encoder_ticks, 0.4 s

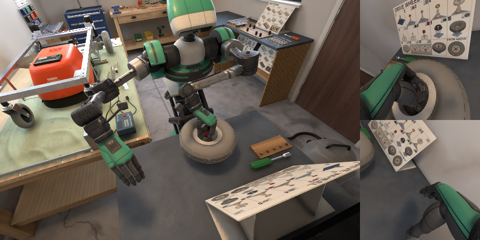R joints 76 65 -44 74 89 -78 -25, 583 -436 194, 0 0 -100, 89 46 0, 95, tips 15 -8 124, 21 102 126, 4 102 125, -12 103 122, -27 100 104. L joints 102 -4 -95 82 58 -103 132, 508 -119 120, 17 -13 -98, -71 -70 -3, 3, tips 16 -33 124, 16 -58 126, 7 -44 68, -10 -41 61, -22 -40 55. Torso joints 231. Base. Camera 939 -349 690, -70 20 -69, 34 94 -7
2913,2791,1548,2888,3057,1161,1769,95,15,-8,124,21,102,126,4,102,125,-12,103,122,-27,100,104,3211,1997,970,2982,2705,881,3548,3,16,-33,124,16,-58,126,7,-44,68,-10,-41,61,-22,-40,55,231,0,0,2048

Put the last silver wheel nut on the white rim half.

2912,2791,1548,2889,3057,1162,1769,95,15,-9,124,21,102,125,4,102,125,-12,103,122,-28,102,104,3201,1997,963,2983,2698,887,3554,0,16,-37,123,16,-55,125,6,-44,68,-10,-41,61,-21,-41,55,231,0,0,2048
